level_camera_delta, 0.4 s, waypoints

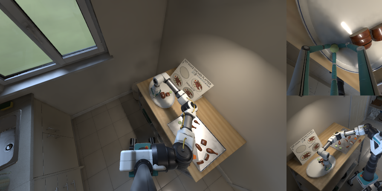R 130 1012 565, -1 100 0, 69 0 -73, 29, tips 0 -21 199, 19 11 199, -18 10 199. Base. Camera 1036, 0 87 49, 100 0 0

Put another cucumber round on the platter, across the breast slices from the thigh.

R500499500500500500505t500498500i502502500m498501500 B500500500
